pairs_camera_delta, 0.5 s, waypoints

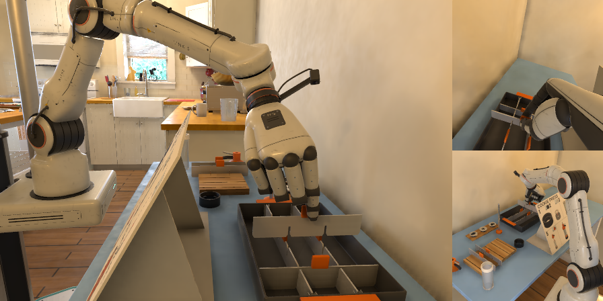R 145 99 490, 30 92 23, -3 25 -97, 0, tips 21 55 176, 23 76 178, 9 64 90, -15 60 80, -31 59 72. Camera 332, 2 -97 -24

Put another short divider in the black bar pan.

position x=+0 y=+3 z=+3 rotation rx=-0.3 ry=+0.2 rz=-0.2 thumb thumb_x=+2 thumb_y=+17 thumb_z=-7 index index_x=+3 index_y=-19 index_z=-7 middle middle_x=+0 middle_y=+0 middle_z=+0 ring ring_x=+0 ring_y=+0 ring_z=+0 little little_x=+1 little_y=+0 little_z=+0
